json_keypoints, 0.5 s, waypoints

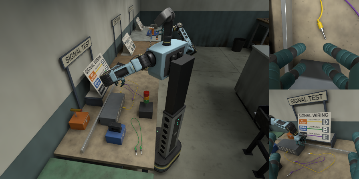R 398 -367 543, 37 91 -16, 89 -40 -21, 112, tips 19 -66 131, 19 66 131, -19 66 131, -19 -66 131. L 428 202 151, 23 -1 -97, -76 -63 -17, 25, tips 19 21 131, 19 -21 131, -19 -21 131, -19 21 131. Base. Camera -585 911 973, 60 -54 -59, -68 -73 -3
{"right": {"points": [353.4, -476.2, 562.4, 339.1, -340.2, 556.6, 456.6, -392.8, 528.7], "thumb": [18.6, -65.9, 131.2], "index": [18.6, 65.7, 131.2], "middle": [-18.6, 65.7, 131.2], "ring": [-18.6, -65.7, 131.2]}, "left": {"points": [400.5, 202.5, 267.9, 410.8, 187.4, 147.2, 445.0, 216.1, 155.0], "thumb": [18.6, 21.0, 130.8], "index": [18.6, -20.6, 130.7], "middle": [-18.6, -21.0, 130.8], "ring": [-18.6, 21.2, 131.0]}, "base": [0.0, 0.0, 0.000]}

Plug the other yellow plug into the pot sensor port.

{"right": {"points": [353.1, -476.7, 562.3, 338.6, -340.7, 556.5, 456.2, -393.2, 528.7]}, "left": {"points": [479.3, 148.8, 183.4, 479.1, 121.7, 64.3, 503.4, 160.5, 64.2], "thumb": [18.6, 21.2, 130.8], "index": [18.6, -20.9, 130.8], "middle": [-18.6, -21.5, 130.7], "ring": [-18.6, 20.8, 131.0]}}
